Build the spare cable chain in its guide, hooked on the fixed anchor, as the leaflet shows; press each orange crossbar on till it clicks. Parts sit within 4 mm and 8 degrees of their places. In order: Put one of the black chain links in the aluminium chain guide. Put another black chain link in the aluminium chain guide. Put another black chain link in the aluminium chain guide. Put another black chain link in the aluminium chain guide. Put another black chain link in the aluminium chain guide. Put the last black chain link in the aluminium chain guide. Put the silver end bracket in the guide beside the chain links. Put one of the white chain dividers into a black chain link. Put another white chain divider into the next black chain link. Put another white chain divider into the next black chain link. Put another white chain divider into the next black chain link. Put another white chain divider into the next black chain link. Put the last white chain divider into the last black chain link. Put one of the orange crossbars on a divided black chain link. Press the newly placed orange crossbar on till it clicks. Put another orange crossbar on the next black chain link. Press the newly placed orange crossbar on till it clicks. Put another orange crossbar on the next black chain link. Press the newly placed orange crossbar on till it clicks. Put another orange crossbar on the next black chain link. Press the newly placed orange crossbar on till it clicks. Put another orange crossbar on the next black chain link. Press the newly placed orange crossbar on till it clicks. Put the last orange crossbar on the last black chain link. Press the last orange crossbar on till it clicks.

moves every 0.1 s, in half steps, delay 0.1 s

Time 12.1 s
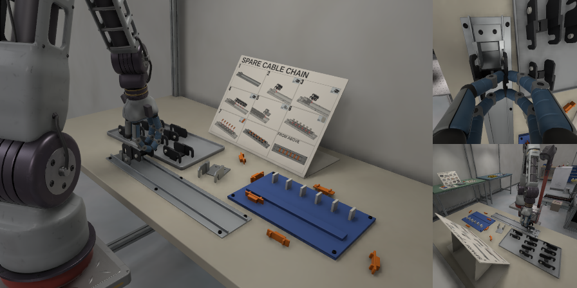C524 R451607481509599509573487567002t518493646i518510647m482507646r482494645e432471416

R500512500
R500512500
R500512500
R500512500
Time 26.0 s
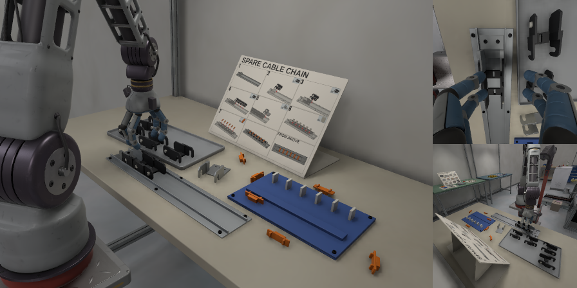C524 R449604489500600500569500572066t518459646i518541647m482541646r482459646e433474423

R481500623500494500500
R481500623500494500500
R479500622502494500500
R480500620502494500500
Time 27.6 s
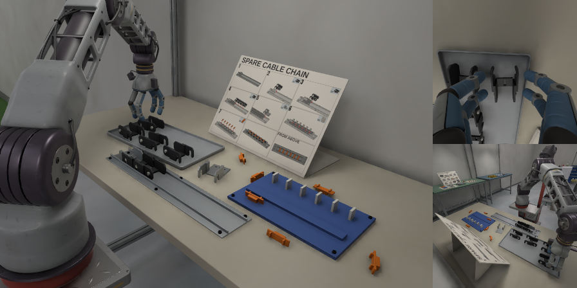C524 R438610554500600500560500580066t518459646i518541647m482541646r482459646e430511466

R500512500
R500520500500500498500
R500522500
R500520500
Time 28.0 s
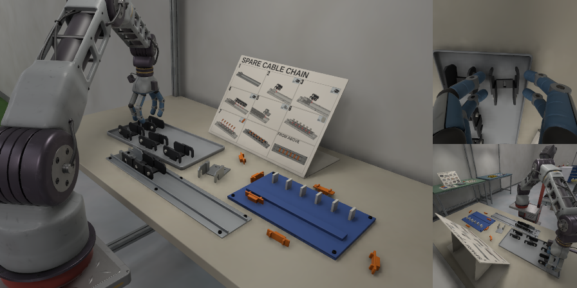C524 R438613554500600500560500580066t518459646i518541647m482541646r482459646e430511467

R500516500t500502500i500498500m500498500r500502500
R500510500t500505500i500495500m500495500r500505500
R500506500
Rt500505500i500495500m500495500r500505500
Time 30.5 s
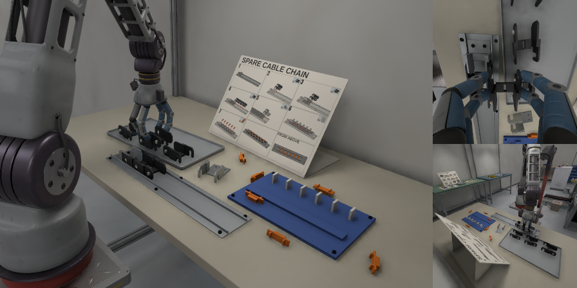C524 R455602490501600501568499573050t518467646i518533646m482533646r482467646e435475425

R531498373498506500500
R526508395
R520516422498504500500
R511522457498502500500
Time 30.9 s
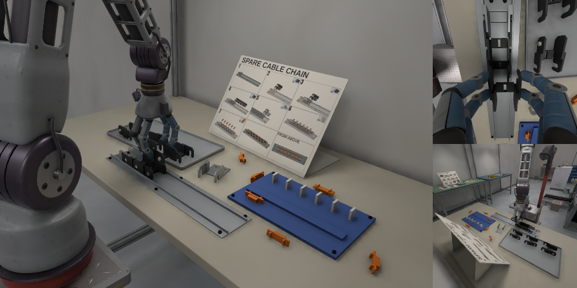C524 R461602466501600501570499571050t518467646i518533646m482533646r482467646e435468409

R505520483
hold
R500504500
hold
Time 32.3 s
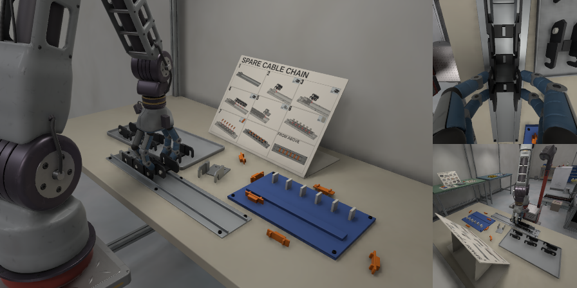C524 R462609463501600499571500571050t518467646i518533646m482533646r482467646e438470411

R500512500
R500512500
R500512500
R500512500
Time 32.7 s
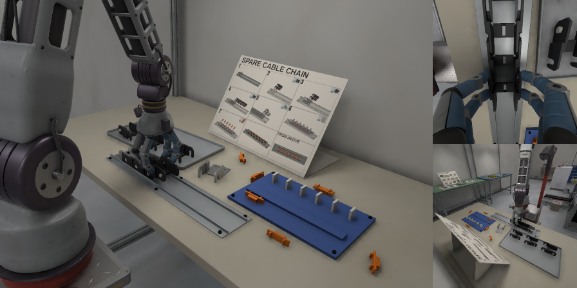C524 R462612463501600499571500571050t518467646i518533646m482533646r482467646e439470413

R500512500
R500512500
R500512500
R500510500
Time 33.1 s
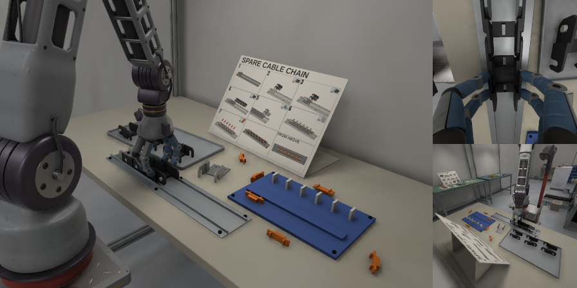C524 R462614463501600499571500571050t518467646i518533646m482533646r482467646e440471416

R500510500
R500510500
R500508500
R500500500
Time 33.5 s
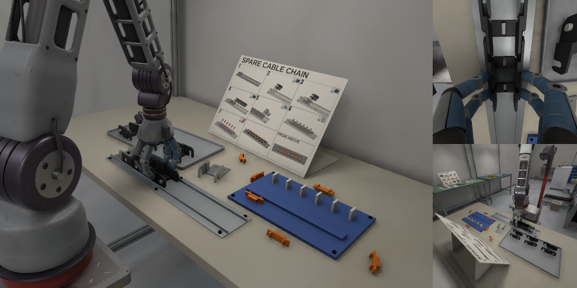C524 R462616463501600499571500571050t518467646i518533646m482533646r482467646e440472417

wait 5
Rt500516496i500477494m500477494r500524493
Rt500507499i500490498m500490498r500510498
Rt500499500i500500501m500500501r500500501
Ri500501500m500501500r500499500
Rt500499500
Ri500500499m500500499r500500499
Rt500498500i500502500m500502500r500498500
Rt500494500i500506500m500506500r500494500
Rt500493500m500506500r500494500
Rt500496500i500504500m500504500r500496500
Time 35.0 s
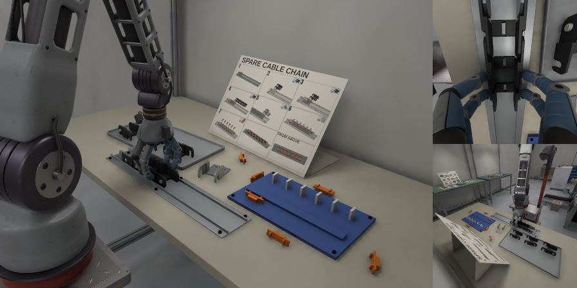C524 R462616463501600499571500571061t518462646i518539646m482538646r482462646e440472417

hold
R500490500
R500476502500498500500
R494464511500486500500
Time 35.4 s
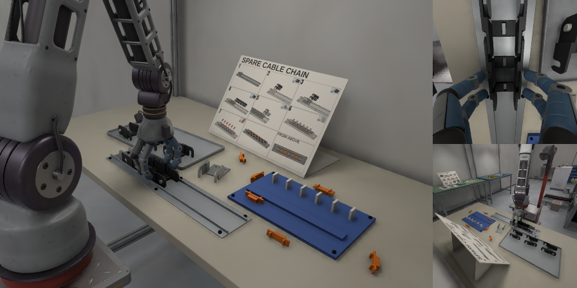C524 R462615463501600499571500571066t518459646i518541646m482541646r482459646e440472417

R489458521500472500500m500501500
R482468538500450500500
R478482553500430502500
R472496563498418502500
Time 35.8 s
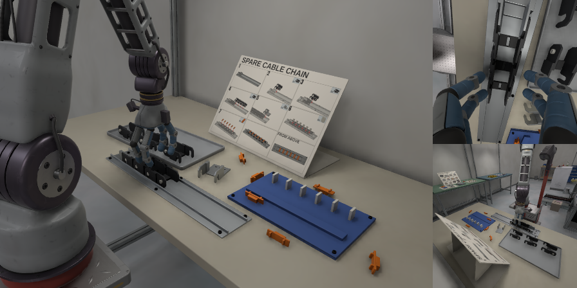C524 R459608468501600500550500587066t518459646i518541646m482541646r482459646e437470413

R470496564498414500500
R470498566500412500500
R470498566500412502500
R472498565500412502500
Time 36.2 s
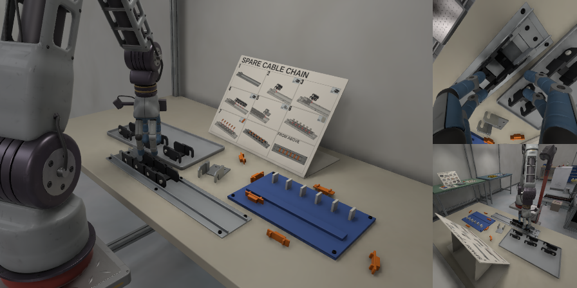C524 R453607482501600499489501599066t518459646i518541646m482541646r482459646e435473420

R472498567500412502500
R470498566500412500500
R470498566500414500500
R470496564500414502500
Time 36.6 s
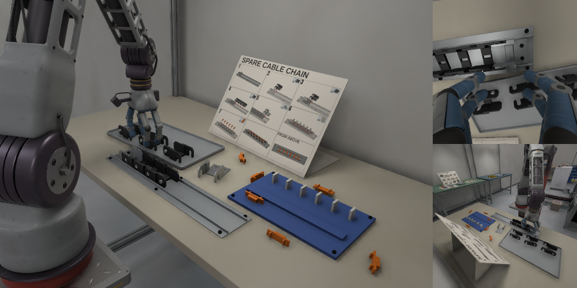C524 R446606496501600499432501573066t518459646i518541646m482541646r482459646e433476428

R472498565500412502500
R470498566500412500500
R470498566502412500500
R470498566502412502500
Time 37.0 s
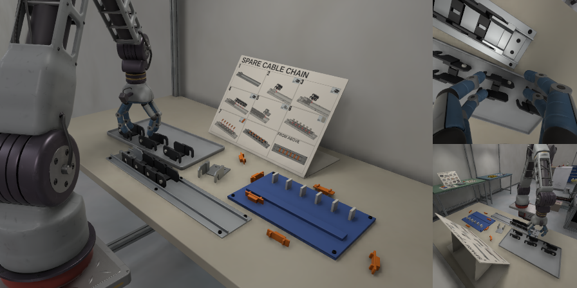C524 R440606509501600499402501519066t518459646i518541646m482541646r482459646e431481436

R472496565500412502500
R470498566500414500500
R470500562500416500500
R476508553500428500500
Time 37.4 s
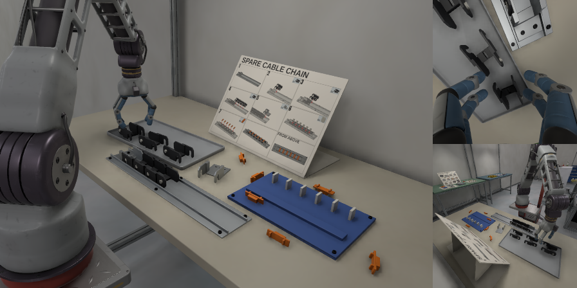C524 R434605523500600500409500458066t518459646i518541646m482541646r482459646e428487445

R482518542502444500500
R488522525502466500500
R495522509
R500512502
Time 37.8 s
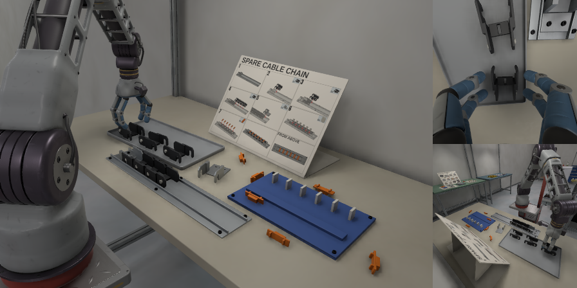C524 R430609530500600500429500429066t518459646i518541646m482541646r482459646e426492451

R500506500500500500500
hold
hold
R500506500
R500512500
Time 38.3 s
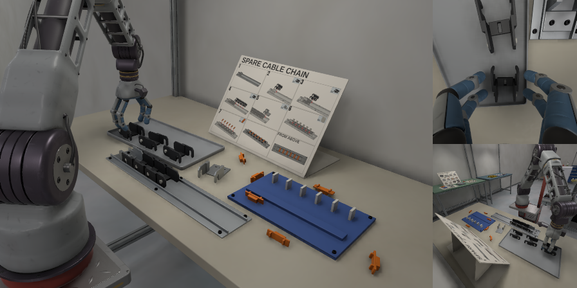C524 R430610530500600500430500429066t518459646i518541646m482541646r482459646e426493452

R500520500
R500522500
R500520498
R500516498t500502500i500498500m500498500r500502500
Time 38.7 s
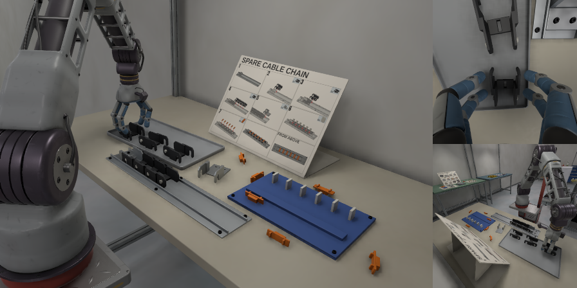C524 R430614531500600500430500429066t518459646i518541646m482541646r482459646e426495454

R500510500t500505500i500495500m500495500r500505500
R500506500m500491500
R500502500t500505500i500495500m500495500r500505500
Rt500505500i500495500m500495500r500505500
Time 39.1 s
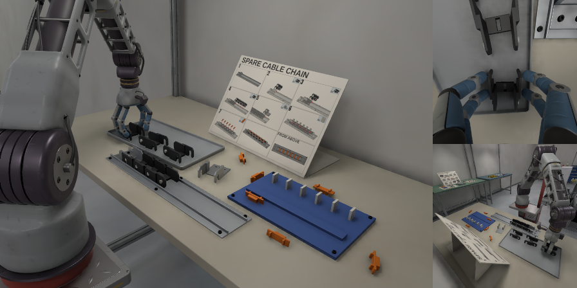C524 R430616530500600500430500429059t518463646i518538646m482537646r482463646e426496454

Rt500505500i500495500m500496500r500505500
Ri500493499m500493499r500507499
Rt500515496i500477494m500476494r500523494
Rt500526491i500462486m500462486r500538486
R500498500t500528490i500461485m500460484r500540484
R500486500t500526492i500463487m500463486r500537486
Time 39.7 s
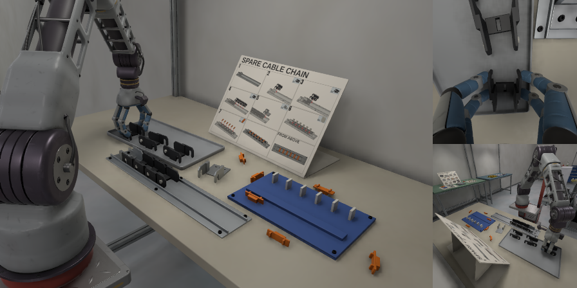C524 R430616530500600500430500429050t518467646i518533646m482533646r482467646e426496454

R500470498500502500500t500523493i500465488m500465488r500534488
R503452492500510500500t500522494i500467489m500467489r500532489
R509442483500520500500t500521494i500468490m500468489r500531490
R520452465500542500500t500520494i500469490m500469490r500530490
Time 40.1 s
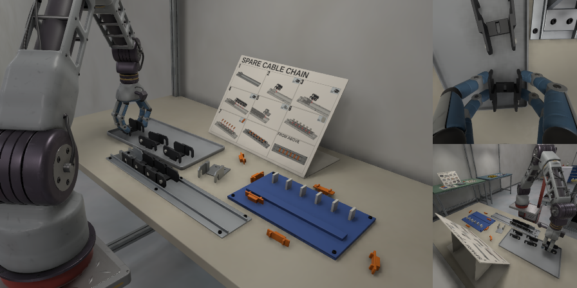C524 R431611530500600500428500431050t518468646i518533646m482533646r482467646e426493452

R528470446500562500500i500470491r500530491
R537486431500578500500t500520495
R540492425500586500500
R542498423500590500500
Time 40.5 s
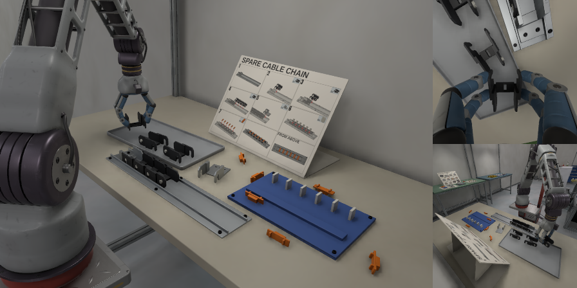C524 R436603520500600500406500465050t518468646i518533646m482533646r482467646e428485442

R540498421500592500500
R540498421500592500500
R540496421500590500500m500470491r500529492
R542496423500590500500t500519495i500471492
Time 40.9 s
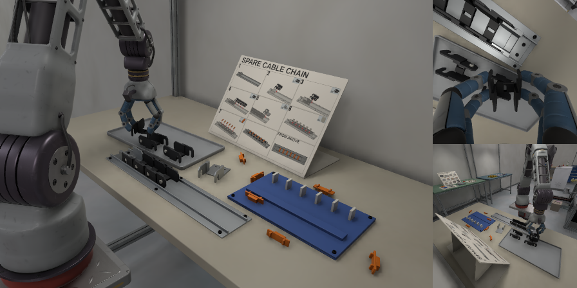C524 R445603503500600501405500530050t518467646i518533646m482533646r482467646e432478432

R542496423500590500500
R540498423498590502500r500529491
R540498423498590502500
R540498423498590500500
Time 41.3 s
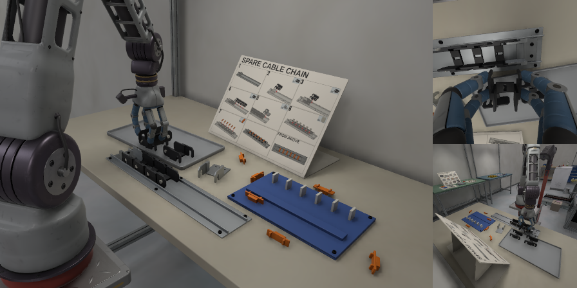C524 R453602487500600500443499582050t518467646i518533646m482533646r482467646e435473421

R540496421500590498500
R540496421500590498500
R540496421498590500500
R540498425498590500500
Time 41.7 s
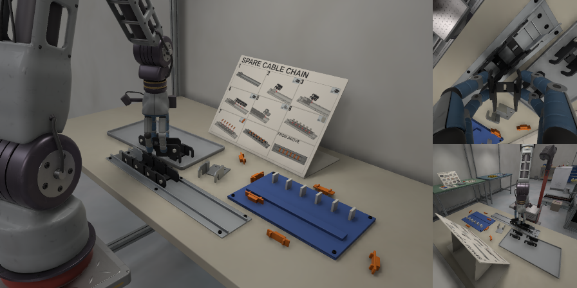C524 R462601471500600501504499600050t518467646i518533646m482533646r482467646e436469411

R539502427500586500500
R532510438500572500500
R523518455498554500500
R514522476498530498500
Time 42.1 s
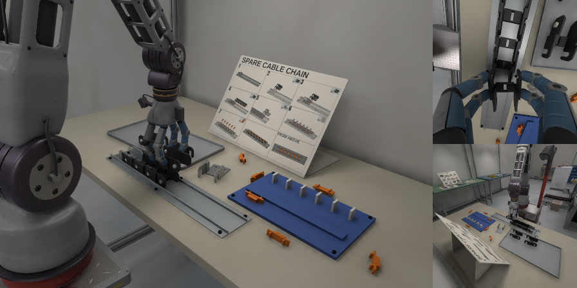C524 R470602456499600501560500580050t518467646i518533646m482533646r482467646e438467403

R506520489498512498500
R500512498500502500500
R500504500500500500500
hold
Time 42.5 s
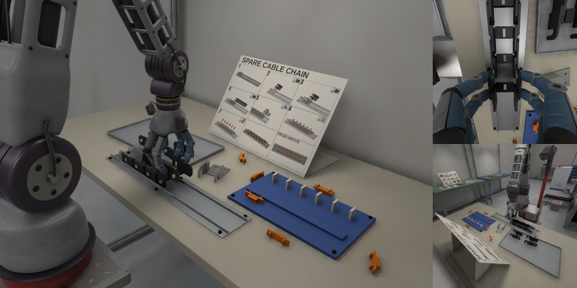C524 R472606453500600500571500570050t518467646i518533646m482533646r482467646e440468404

hold
hold
R500502500
R500506500
R500510500
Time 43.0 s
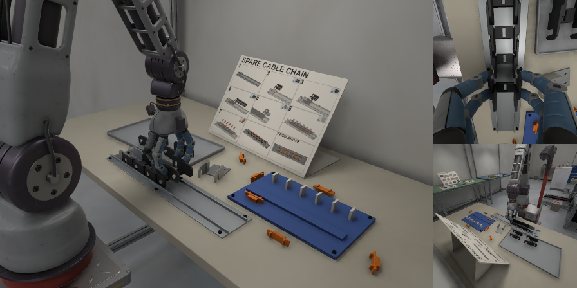C524 R472606453500600500571500570050t518467646i518533646m482533646r482467646e440468404

R500512500
R500512500
R500510500
R500510500
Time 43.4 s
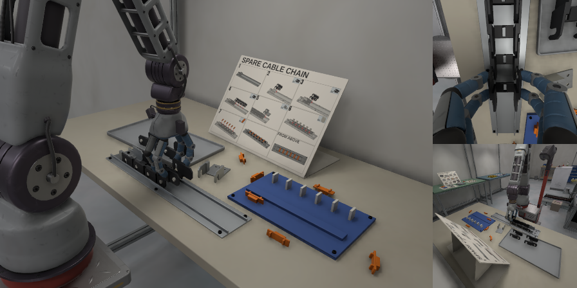C524 R472608453500600500571500570050t518467646i518533646m482533646r482467646e441468406

R500512500
R500512500
R500512500
R500510500
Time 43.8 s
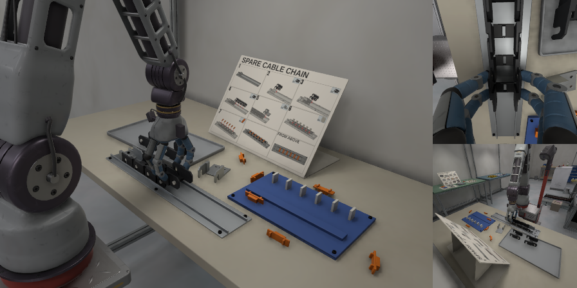C524 R472611453500600500571500570050t518467646i518533646m482533646r482467646e442469408

R500512500
R500512500
R500512500500500502500
R500510500
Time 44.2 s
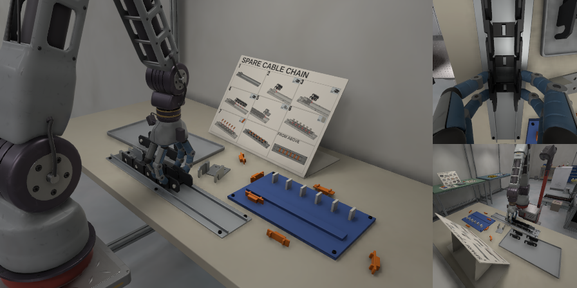C524 R472613453500600500571500570050t518467646i518533646m482533646r482467646e444470410

R500512500
R500512500
R500510500
R500506500
